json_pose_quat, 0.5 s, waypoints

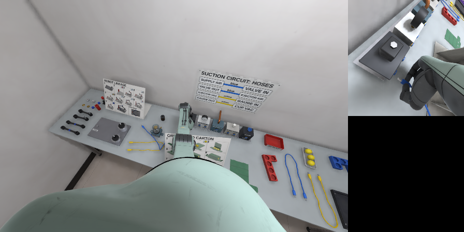R 646 142 45, -6 45 -89, -3 -89 -45, 0, tips 22 43 128, 24 69 131, 8 54 75, -14 52 67. Base. Head 20 55. Camera 98 25 991, 54 20 -82, 35 -94 0
{"arm": {"position": [0.646, 0.142, 0.045], "rotation": [0.232, -0.972, 0.010, 0.034], "gripper": 0.000, "thumb": [0.022, 0.043, 0.128], "index": [0.024, 0.069, 0.131], "middle": [0.008, 0.054, 0.075], "ring": [-0.014, 0.052, 0.067]}, "base": [0.000, 0.000, 0.000], "head": [0.353, 0.953]}

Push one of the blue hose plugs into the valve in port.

{"arm": {"position": [0.653, 0.134, 0.050], "rotation": [0.235, -0.971, 0.008, -0.043], "thumb": [0.027, 0.063, 0.117], "index": [0.029, 0.048, 0.117], "middle": [0.008, 0.053, 0.076]}}
